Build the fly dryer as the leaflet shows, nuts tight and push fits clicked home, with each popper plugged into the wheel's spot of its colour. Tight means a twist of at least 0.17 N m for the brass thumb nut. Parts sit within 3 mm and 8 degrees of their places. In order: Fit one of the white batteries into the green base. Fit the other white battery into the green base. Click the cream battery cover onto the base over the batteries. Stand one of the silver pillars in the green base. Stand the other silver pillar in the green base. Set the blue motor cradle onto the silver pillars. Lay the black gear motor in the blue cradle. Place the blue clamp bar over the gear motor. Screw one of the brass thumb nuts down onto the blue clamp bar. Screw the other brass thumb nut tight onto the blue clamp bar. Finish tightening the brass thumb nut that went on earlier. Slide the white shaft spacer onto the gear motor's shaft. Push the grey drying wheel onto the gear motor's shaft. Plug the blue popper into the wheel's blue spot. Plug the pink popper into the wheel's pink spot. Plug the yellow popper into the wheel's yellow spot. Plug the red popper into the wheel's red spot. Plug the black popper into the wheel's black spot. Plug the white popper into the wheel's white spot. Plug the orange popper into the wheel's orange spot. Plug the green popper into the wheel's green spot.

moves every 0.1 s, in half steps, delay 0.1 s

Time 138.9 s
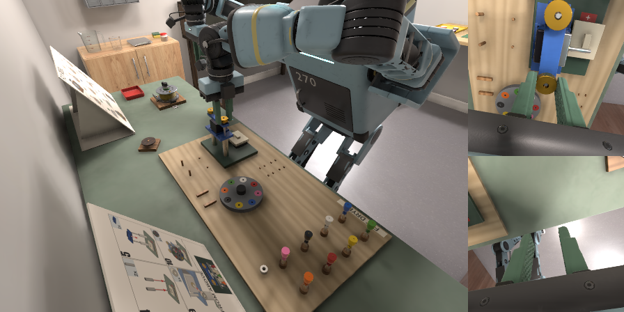C540 R468576474501600500450500587032e475536550 L490591400500600499590501544024e555526359

L502500501500612500500
L502500501500612500500e496520492
L502500501500614500500
L502500501500614500500
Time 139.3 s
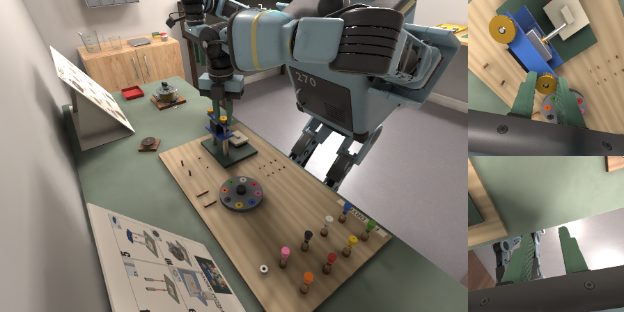C540 R468576474501600500450500587032e475536550 L490591400499600500594501465024e554530356

L502500501498614499500e496518495
L502500501498614499500
L502500501499614497500e498516496
L503500499499614497500
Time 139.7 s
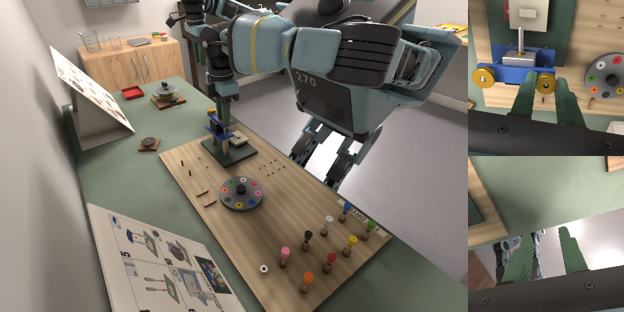C540 R468576474501600500450500587032e475536550 L490591400499600500534500406024e554535355

L503500499498614499500
L503500499498612499500e496512499
L503500499498612499500
L503500499498614499500
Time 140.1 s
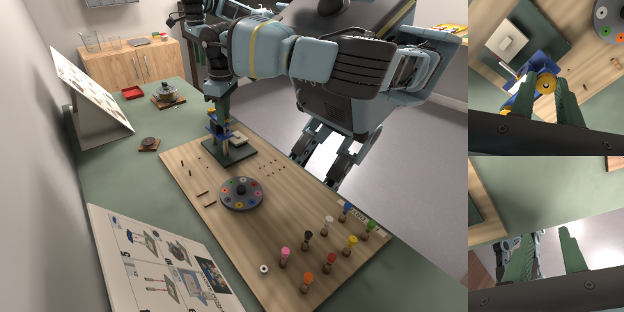C540 R468576474501600500450500587032e475536550 L490591400499600500450500413024e553539354

L503500499498614499500e499512497
L501500498498612499500
L501500498498614499500e498510499
L501498498498614499500
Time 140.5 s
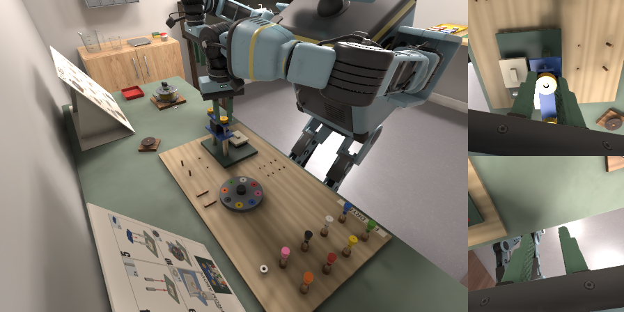C540 R468576474501600500450500587032e475536550 L490591400500600500402500482024e552542354

L501498498498614499500e498510499
L501498498500612500500
L501498498500612500500e498506499
L500498500498614499500
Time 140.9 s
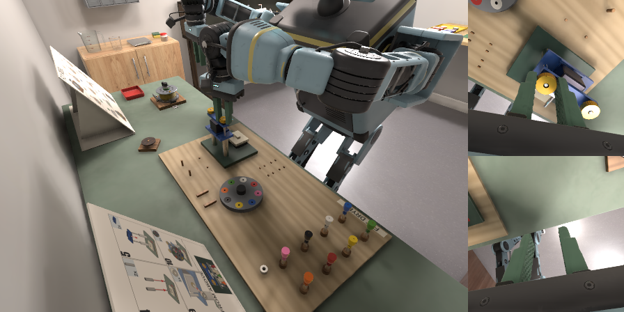C540 R468576474501600500450500587032e475536550 L490591400499600500423500563024e552545353

L500498500498614499500
L500498500500612500500e501504498
L500498500500612500500
L500498500498606499500
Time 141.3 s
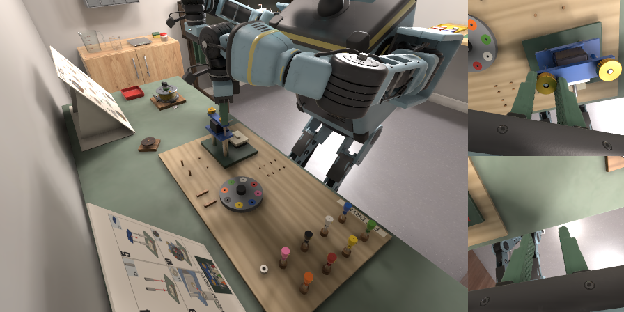C540 R468576474501600500450500587032e475536550 L490591400499600500498500600024e552546353

L500498500498566499500
hold
hold
L500498500500500500500
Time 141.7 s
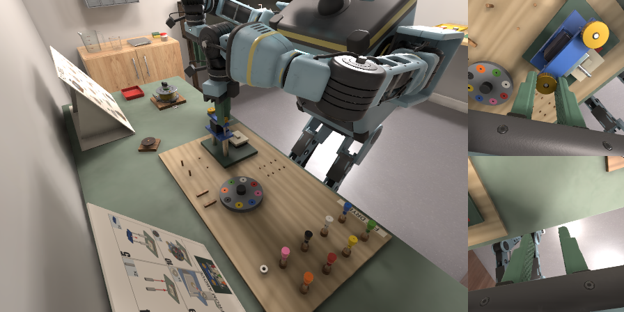C540 R468576474501600500450500587032e475536550 L490591400500600500547500588024e551548353

hold
L500498500500496500510
L500500500500478500507
L500502500500452500500e504492498
L500502500500422500500
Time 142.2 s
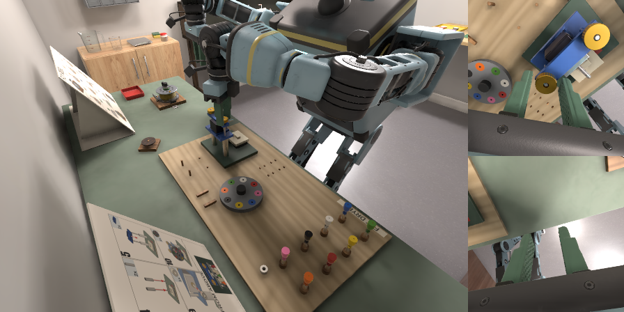C540 R468576474501600500450500587032e475536550 L490591400499600500541500591034e551548353

L500500500500398500500
L500498500500388500500e503492499
L500500500500388500500
L500500500499386502500e503486499
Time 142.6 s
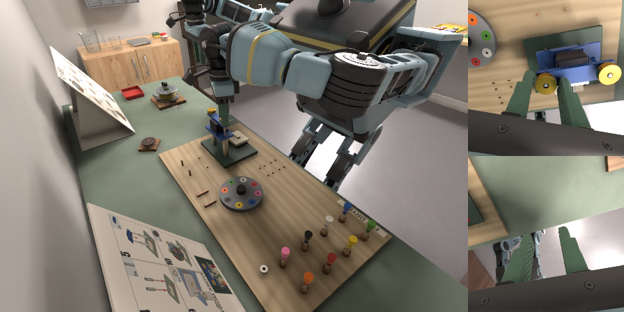C540 R468576474500600500450500587032e475536550 L490591400500600500471500596031e551546353

L500502500501386503500
L500500500502386501500e501490498
L502500501501386498500
L500500500500388500500e503484502
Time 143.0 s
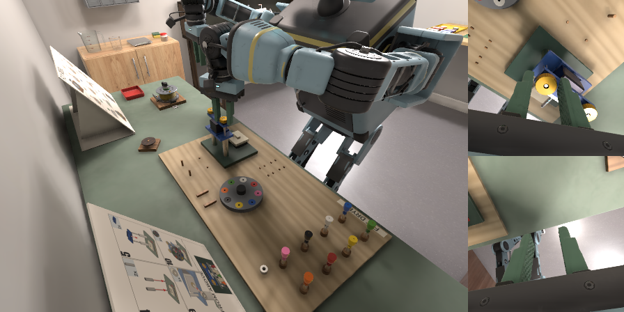C540 R468576474500600500450500587032e475536550 L490591400499600500408499539031e552544353

L500500500500388500500
L500498500500388500500
L500500500500388500500e504488501
L500500500501386503500
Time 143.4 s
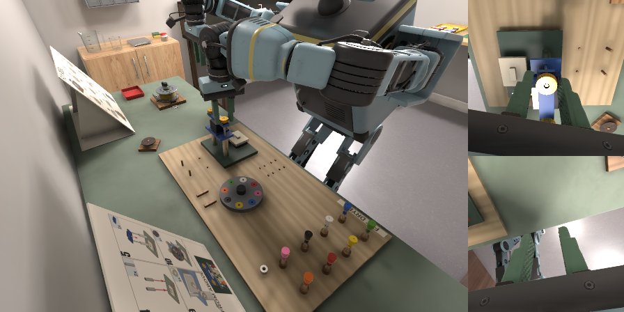C540 R468576474501600500450500587032e475536550 L490591400500600500410500456031e552541354

L500500500502386501500e503482502
L500498500500386500500
L500500500500388500500
L500502500502386501500e502484504
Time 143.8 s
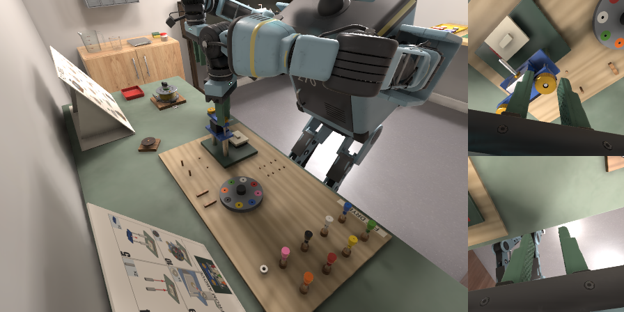C540 R468576474500600500450500587032e475536550 L490591400499600499476499403031e553537354

L501500498502386501500
L502498501500388500500e503480507
L500500500500388500500
L500500500502386501500e504480505
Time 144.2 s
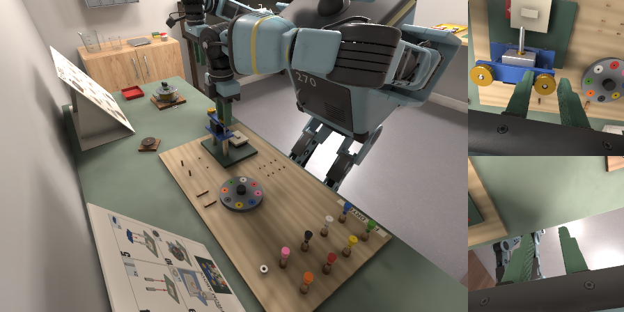C540 R468576474501600500450500587032e475536550 L490591400499600499558500419031e554534355

L500500500502388501500
L500500500500388500500e502476511
L500500500500388500500
L500498500500386500500
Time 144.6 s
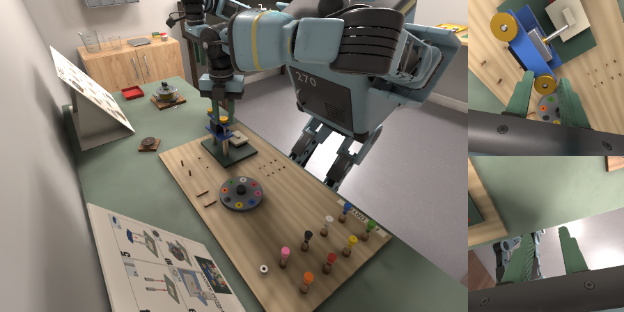C540 R468576474501600500450500587032e475536550 L490591400500600500600500492031e554529357

L500500500500394500500e505478511
L500500500500434500500
hold
hold
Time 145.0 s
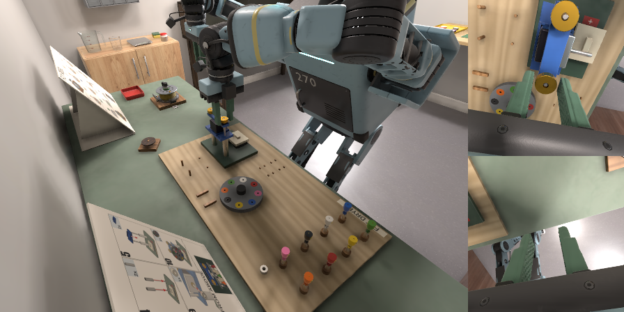C540 R468576474501600500450500587032e475536550 L490591400500600500581500559031e555525359

hold
L500500500500524500469
L500500500500550500500
L500502500500578500500e498514492
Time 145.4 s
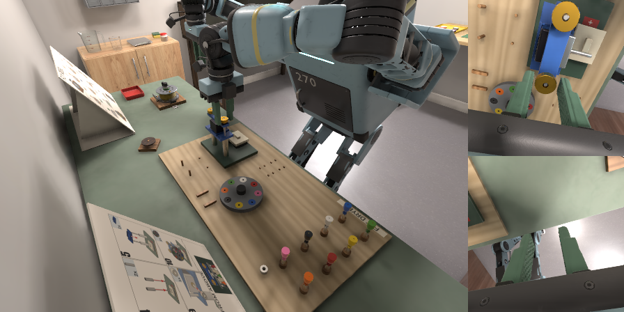C540 R468576474500600500450500587032e475536550 L490591400500600500584500554030e555526359

L502502501500602500500
L502500501500612500500
L502500501500614500500e498518492
L502500501500614500500
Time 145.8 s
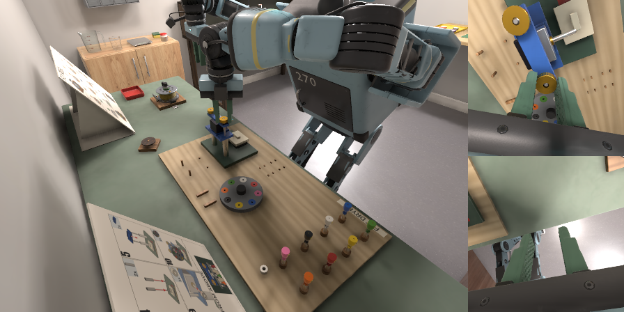C540 R468576474501600500450500587032e475536550 L490591400499600500599501486023e554530357

L502500501498614499500
L502500501498614499500e497520493
L502500501499616497500
L502500501499614497500e498516496
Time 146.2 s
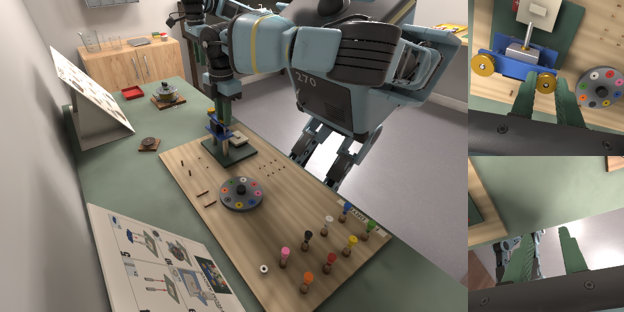C540 R468576474501600500450500587032e475536550 L490591400499600500554500416023e554534355

L503500499498612499500
L503500499498612499500
L503500499498614499500e497514498
L503500499498614499500
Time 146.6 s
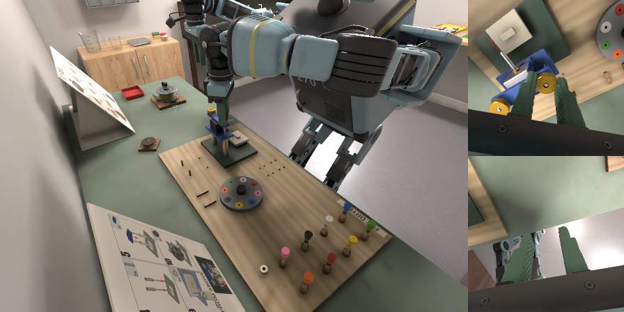C540 R468576474501600500450500587032e475536550 L490591400499600500470499404023e553538354

L503500499498614499500e499510497
L503500499498614499500
L501500498498614499500
L501500498498612499500e497508501
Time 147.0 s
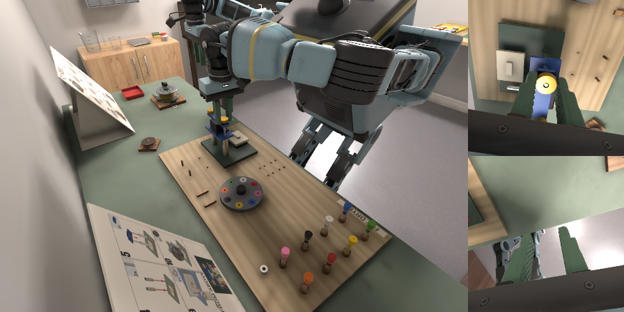C540 R468576474501600500450500587032e475536550 L490591400499600500408499462023e552541354

L501500498498612499500
L501500498498614499500
L501500498499614497500e498510499
L501500498499614497500
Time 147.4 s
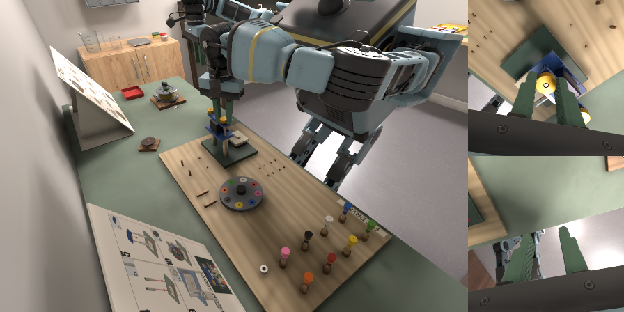C540 R468576474501600500450500587032e475536550 L490591400499600500411499545023e552544353

L500500500498614499500
L500500500498614499500e500504500
L500500500500612500500
L500500500500612500500
